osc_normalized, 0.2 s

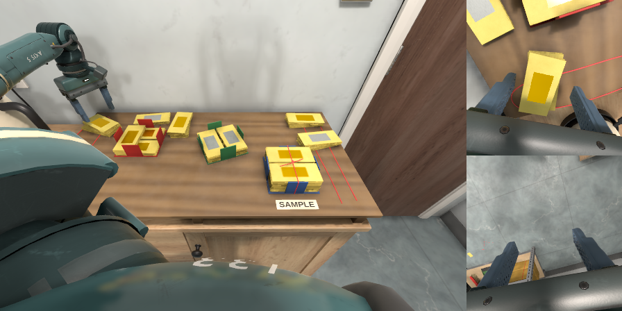R 252 -399 1039, 1 0 -100, 87 50 1, 76. L 293 712 937, -2 0 -100, -100 -9 2, 76. Base. Head 35 45. Camera 96 47 1279, 58 41 -71, 57 -82 0

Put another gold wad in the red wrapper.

[0.000, 0.000, 0.000, 0.000, 0.000, 0.000, -0.38, -0.002, -0.022, -0.050, 0.007, -0.012, -0.014, -0.33, 0.000, 0.000, 0.000, 0.000, 0.000]
